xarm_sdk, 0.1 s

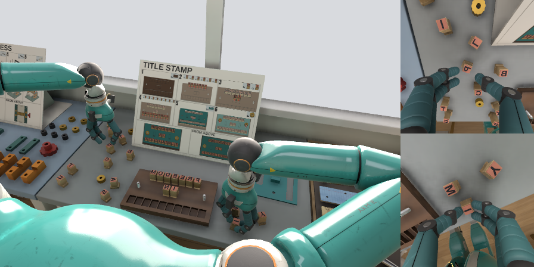R 342 -189 834, 0 -1 -100, -43 -91 1, 14, tips 0 -16 145, 12 15 147, -12 15 146. L 522 273 863, 0 1 -100, -7 -100 -1, 28, tips 0 23 145, 12 -22 147, -12 -22 147. Base. Camera -77 -196 1451, 76 19 -63, 25 -97 1
right.set_servo_cartesian([342.0, -188.9, 834.2, 179.5, 0.1, -25.2])
right.set_gripper_position(92)
right.move_thumb(0.0, -15.8, 144.9)
right.move_index(11.5, 15.4, 146.6)
right.move_middle(-11.5, 14.6, 146.0)
left.set_servo_cartesian([522.4, 273.4, 862.7, -179.7, -0.2, -3.9])
left.set_gripper_position(187)
left.move_thumb(0.0, 22.9, 145.1)
left.move_index(11.5, -22.1, 146.6)
left.move_middle(-11.5, -21.8, 146.7)
base.move(0.0, 0.0, 0.0)

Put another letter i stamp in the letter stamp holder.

right.set_gripper_position(0)
right.move_thumb(0.0, -6.5, 141.3)
right.move_index(11.5, 7.7, 143.5)
right.move_middle(-11.5, 9.0, 144.0)
left.set_gripper_position(189)
left.move_thumb(0.0, 23.0, 145.1)
left.move_index(11.5, -22.2, 146.6)
left.move_middle(-11.5, -22.4, 146.7)
base.move(-0.1, 0.2, 0.0)
